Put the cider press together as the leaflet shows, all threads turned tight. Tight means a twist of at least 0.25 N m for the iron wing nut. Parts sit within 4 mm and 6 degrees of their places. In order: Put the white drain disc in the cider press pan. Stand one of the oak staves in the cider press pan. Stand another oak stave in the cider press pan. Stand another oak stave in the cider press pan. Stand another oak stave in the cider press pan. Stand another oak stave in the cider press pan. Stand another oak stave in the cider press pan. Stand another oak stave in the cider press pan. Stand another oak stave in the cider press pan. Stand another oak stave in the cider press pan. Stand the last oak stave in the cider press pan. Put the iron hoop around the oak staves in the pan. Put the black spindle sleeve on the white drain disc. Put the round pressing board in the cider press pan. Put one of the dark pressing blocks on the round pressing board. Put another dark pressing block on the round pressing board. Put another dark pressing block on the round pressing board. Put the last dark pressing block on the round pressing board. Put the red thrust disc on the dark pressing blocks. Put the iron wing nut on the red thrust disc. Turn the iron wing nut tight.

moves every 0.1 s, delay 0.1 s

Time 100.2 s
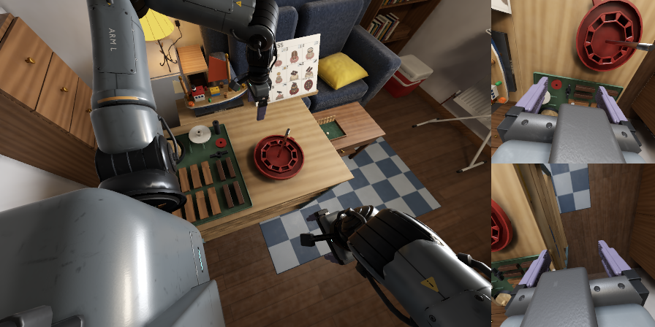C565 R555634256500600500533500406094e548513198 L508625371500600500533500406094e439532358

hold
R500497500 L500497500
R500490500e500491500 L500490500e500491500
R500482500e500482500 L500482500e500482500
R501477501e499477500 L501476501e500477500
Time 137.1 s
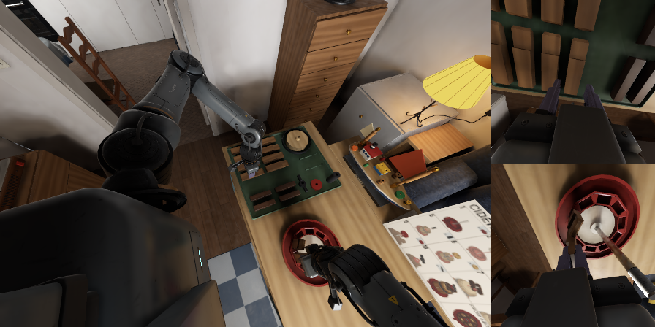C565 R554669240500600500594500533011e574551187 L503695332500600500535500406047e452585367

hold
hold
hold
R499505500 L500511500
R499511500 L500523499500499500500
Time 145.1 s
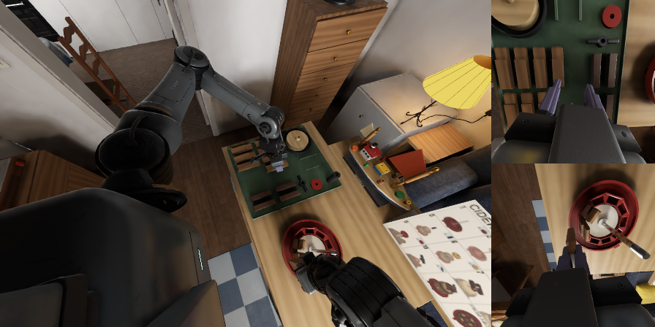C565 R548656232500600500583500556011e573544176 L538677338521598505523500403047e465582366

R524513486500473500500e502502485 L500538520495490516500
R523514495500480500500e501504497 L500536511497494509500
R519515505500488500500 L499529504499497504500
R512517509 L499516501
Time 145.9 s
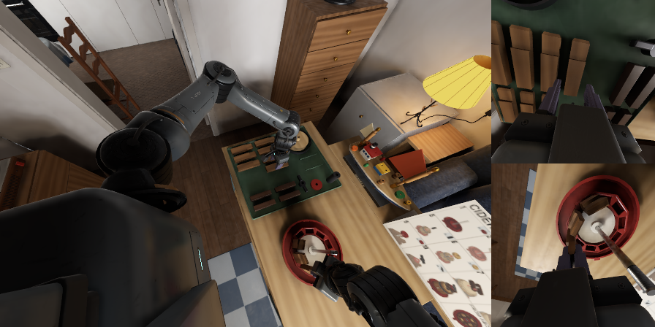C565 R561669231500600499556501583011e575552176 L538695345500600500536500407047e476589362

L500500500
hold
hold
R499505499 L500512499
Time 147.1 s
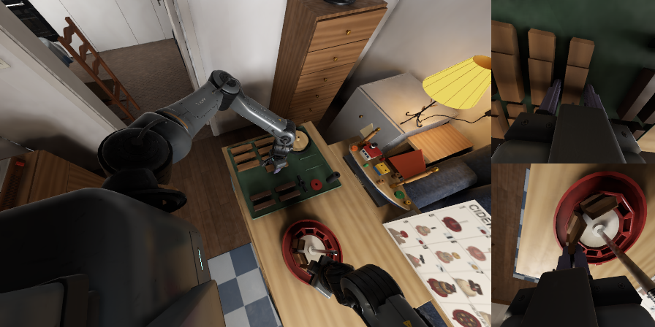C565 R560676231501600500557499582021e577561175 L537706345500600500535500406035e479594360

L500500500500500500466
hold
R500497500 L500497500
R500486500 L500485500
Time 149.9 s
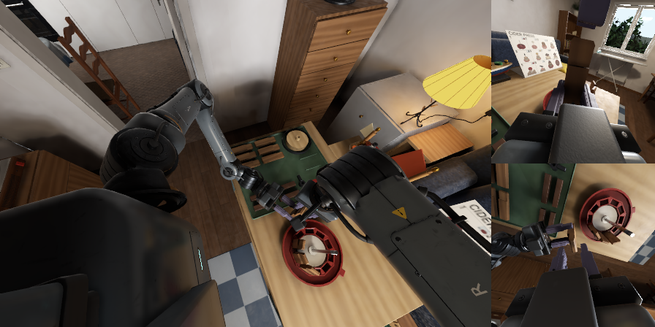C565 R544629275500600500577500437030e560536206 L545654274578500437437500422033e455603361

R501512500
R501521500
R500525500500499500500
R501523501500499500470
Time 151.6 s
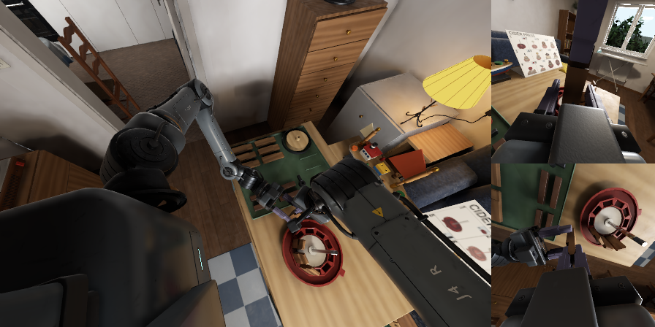C565 R545640275500600500578500437011e562543208 L545654274578500437437500422050e455603361

R501500499 L498501502
R504502491500498500500 L490501509
R506505482501494500500 L481501519501499501500
R502507475501487501500e509496478 L478504530504496505500
R497507470500479501500 L481506536507493509500
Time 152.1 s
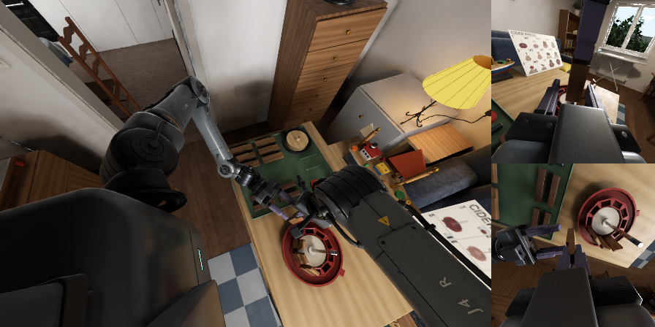C565 R547642270500600501582501443011e565543202 L539654280579502438438500421050e447597363

R494507468500474500500 L490506530507492509500
R493508467500471500500 L497506520506493508500
R493508466499470500500 L500507519506493510500
R494508468500470500500e503492481 L499508526507490513500
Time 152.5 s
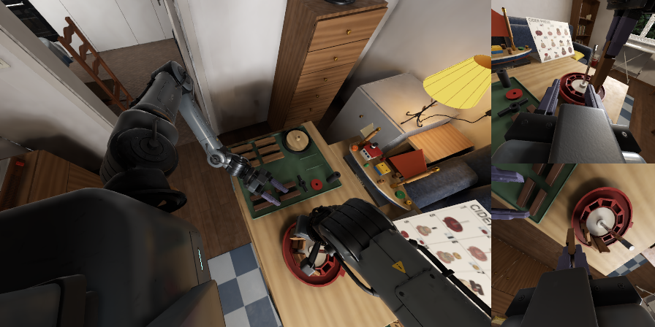C565 R544645255499600501598501480011e568541193 L535657292584519449448500415050e438588365

R498508468500470500500 L497511535509487517500
R501508469500471500500 L496513540510485521500
R503508472500473500500 L493514541510483524500
R505507476499476500500 L490515540508483525500
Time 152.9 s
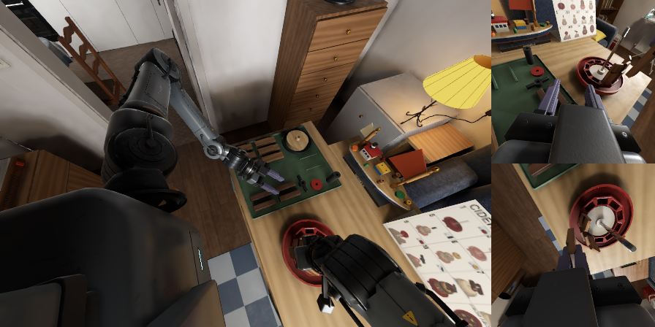C565 R543648243499600501598501519011e570539186 L534661305583544467463500407050e432581365

R505505482499482500500 L486515538506483525500
R505504487500487500500 L483514537505484525500
R507504485500485500500e500496489 L478515535503484525500
R510506483500480500500 L474515534502483526497
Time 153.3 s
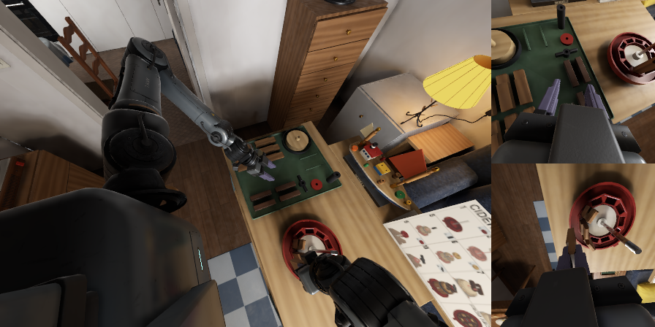C565 R546651234499600500587501549011e571538178 L526668324563578494491499400050e428574364

R514507481500475500500 L468515532500483526500
R518509480500472500500 L464515529499483526500
R521509483500470500500 L460517527497483527500
R524509487500470500500e504509482 L461520525495484526500
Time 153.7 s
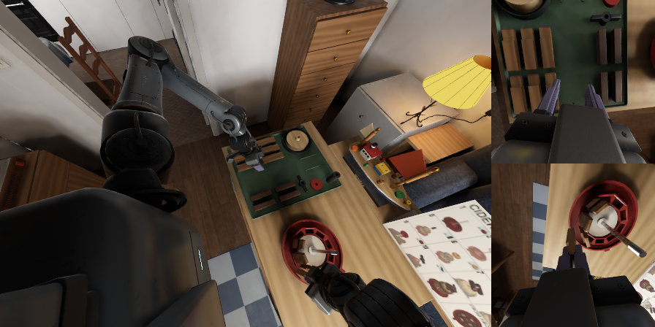C565 R553655226499600499562501578011e572539170 L512675337530595505517500401047e432575366

R527509491500470499500e506516481 L467530520495486521500
R528510493500470499500e506518483 L475539514495490516500
R527509495500472500500e504515489 L485538507497495509500
R524510499500475500500e504515493 L494530503499498503500
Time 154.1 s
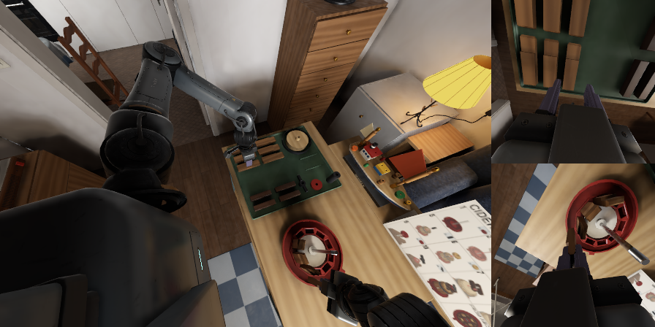C565 R565659222500600499522501598011e574545163 L499688346502600501535500406047e440580366

R517512507500482500500e504514505 L499517500
R510514514500489500500e504512514 L500506500
R504516514
R501517509
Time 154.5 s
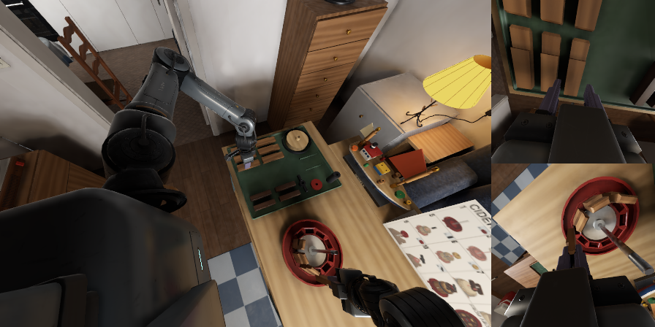C565 R571664226499600499498501600011e576552168 L498695346501600500536500407047e441582366

R500512505 L500500499
R500506502
hold
hold
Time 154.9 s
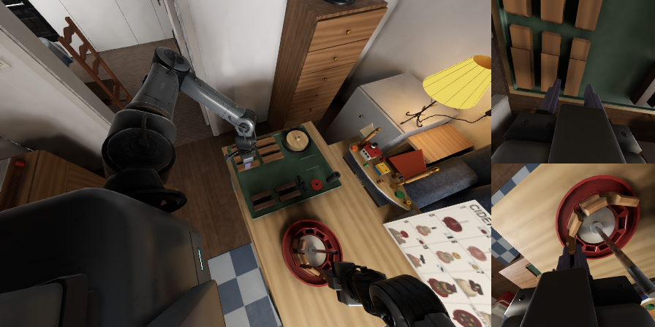C565 R571669228500600499498501600011e576554170 L498695346501600500536500407047e441582366

hold
R499506499501499500500 L500511499500500501500
R499511499 L500522499e513508500
R499514499 L500526498e513508500
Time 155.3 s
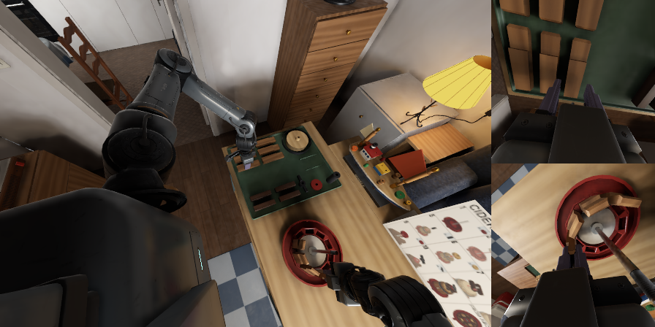C565 R571671227499600500497500600011e577555169 L498698345499600500536500407047e442583366

R500513500500500499500e502513500 L501523500
R499511500e502515498 L500514500
R500506500500500500519e501511498 L500504500500500500460
Re501507497 L500500500500500500460
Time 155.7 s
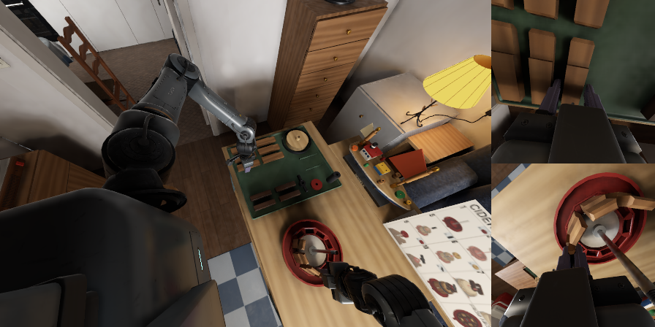C565 R571675227500600500497500600011e577560169 L498706345500600500536500407047e447586366

R500502500 L500500500500500500460
hold
L499500500500500500466
hold
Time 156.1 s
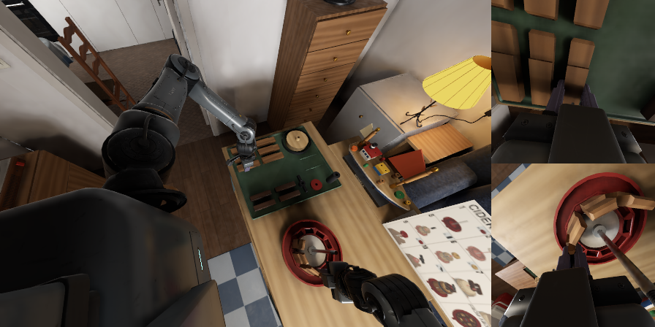C565 R571676227500600500497500600011e578562169 L499706345500600500536500407033e447587366

hold
hold
L500500500
hold
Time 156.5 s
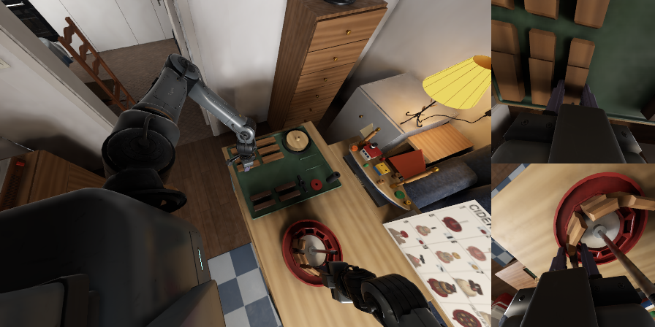C565 R571677227500600500497500600030e578563169 L498706345500600500536500407033e447587366

R500497500 L500498500
R500486500 L500488500
R500473500 L501475499
R501459500e495470492 L506464495501502497500
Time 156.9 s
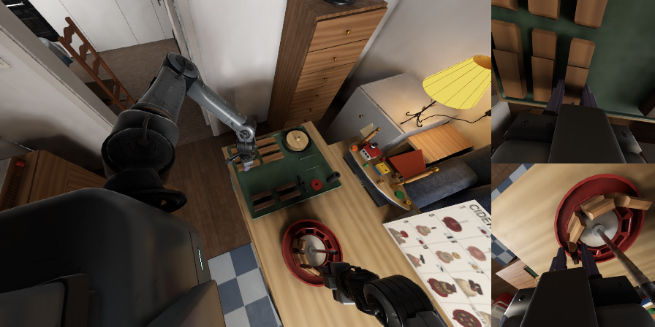C565 R571670227500600500497500600030e577559167 L498701345500600500536500407033e445584366

R500448500e493465488 L512459489502505493500
R500443500500501500500e491465487 L520465480503510487500
R499444502500503500500e490468489 L527473472504513481500
R496454507499510500500e492476498 L531479467504515477500
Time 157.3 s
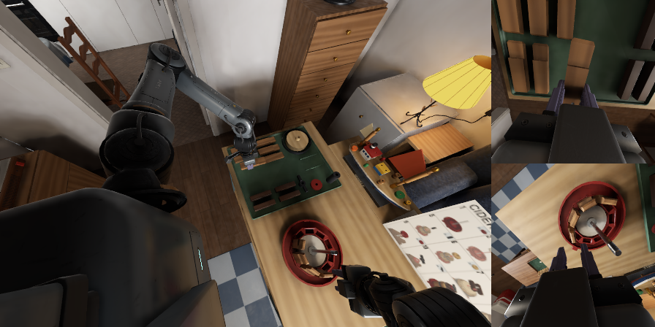C565 R571650227501600501498499600030e575547163 L505687339515599503525500403033e439580366

R493465513499517501500e494482506 L531481465503516476500
R490477518500523501500 L530481465502516476500
R489484520500528500500 L529481463501515475500
R488491521500530500500 L527481463499515475500
